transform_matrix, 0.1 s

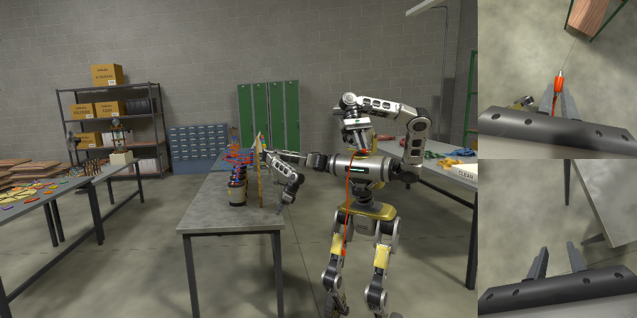R 364 -322 903, 25 -43 -86, -87 -50 0, 36. L 405 113 1278, 32 38 -87, 77 -64 0, 15. Base. Camera 1528 447 1500, -74 -64 -21, -64 76 -7
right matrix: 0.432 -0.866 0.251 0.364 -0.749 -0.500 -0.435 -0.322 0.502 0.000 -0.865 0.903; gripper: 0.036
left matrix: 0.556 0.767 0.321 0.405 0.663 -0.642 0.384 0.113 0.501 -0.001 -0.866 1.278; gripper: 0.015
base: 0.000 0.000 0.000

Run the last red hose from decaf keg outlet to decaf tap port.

left matrix: 0.556 0.767 0.320 0.405 0.664 -0.642 0.384 0.113 0.500 -0.001 -0.866 1.278; gripper: 0.000
base: 0.004 0.000 -0.004
